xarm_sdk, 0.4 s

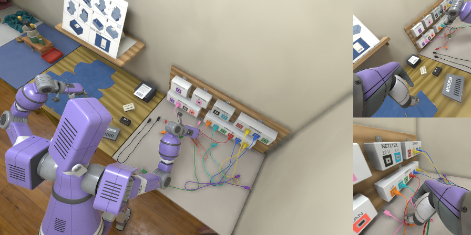R 562 -440 124, 58 -6 -82, -11 -99 -1, 16, tips 15 25 124, 15 69 126, 7 43 74, -10 40 66. L 458 219 263, 0 -1 -100, -82 57 0, 15, tips 15 -25 124, 15 -68 125, 6 -43 75, -10 -40 67. Base. Camera -61 -382 1251, 51 5 -86, 27 -96 10
right.set_servo_cartesian([562.0, -439.6, 124.1, -179.5, -35.4, -6.6])
right.set_gripper_position(140)
right.move_thumb(14.8, 25.3, 124.4)
right.move_index(14.8, 68.7, 125.8)
right.move_middle(6.6, 43.4, 74.2)
right.move_ring(-9.8, 40.0, 65.8)
left.set_servo_cartesian([458.4, 219.3, 263.4, -179.7, -0.2, -124.9])
left.set_gripper_position(136)
left.move_thumb(15.0, -25.3, 124.4)
left.move_index(15.1, -68.0, 125.3)
left.move_middle(6.2, -43.3, 74.6)
left.move_ring(-10.0, -40.1, 66.5)
base.move(0.0, 0.0, 0.0)

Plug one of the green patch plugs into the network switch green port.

right.set_servo_cartesian([619.9, -455.5, 65.4, -179.4, -38.4, -12.4])
right.set_gripper_position(134)
right.move_thumb(14.7, 24.8, 124.4)
right.move_index(14.8, 67.7, 124.8)
right.move_middle(6.5, 43.5, 74.0)
right.move_ring(-9.8, 40.7, 65.5)
left.set_servo_cartesian([458.5, 219.4, 263.3, -179.7, -0.3, -125.0])
left.set_gripper_position(139)
left.move_thumb(15.2, -24.6, 124.7)
left.move_index(15.6, -68.3, 125.8)
left.move_middle(6.1, -43.1, 74.5)
left.move_ring(-10.0, -40.0, 66.6)
